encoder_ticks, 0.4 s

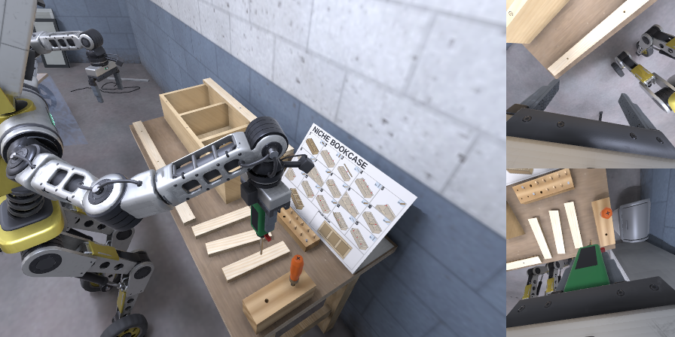R joints 115 69 -92 48 82 -112 -16, 406 -612 325, 0 0 -100, -10 -99 0, 42. L joints 138 73 -120 125 109 -96 -6, 329 300 273, 0 0 -100, -82 -57 0, 110. Torso joints 361. Base. Camera 156 -907 810, 45 60 -66, 80 -60 1
3360,2830,1002,2598,2981,775,1863,42,3614,2884,685,3466,3293,954,1974,110,361,0,0,2048

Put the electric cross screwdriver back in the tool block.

3290,2862,1001,2553,2986,849,1794,32,3614,2885,685,3466,3292,954,1973,110,361,0,0,2048
